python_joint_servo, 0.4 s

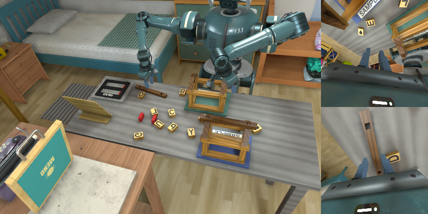R joints 83 103 -100 129 -99 76 126, 267 -420 68, 0 1 -100, 99 -16 0, 38. L joints 128 12 -121 89 -46 96 13, 405 93 264, -26 28 -92, -73 -68 0, 25. Torso joints 433. Base. Camera 1253 183 1001, -62 -35 -70, -38 92 -12
right.servo_j([1.455, 1.803, -1.750, 2.249, -1.724, 1.319, 2.196])
right.gripper.move(0.038)
left.servo_j([2.229, 0.218, -2.113, 1.545, -0.806, 1.668, 0.222])
left.gripper.move(0.025)
torso.move(0.433)
base.move(0.000, 0.000, 0.000)

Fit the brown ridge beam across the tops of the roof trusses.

right.servo_j([1.438, 1.792, -1.764, 2.242, -1.750, 1.301, 2.207])
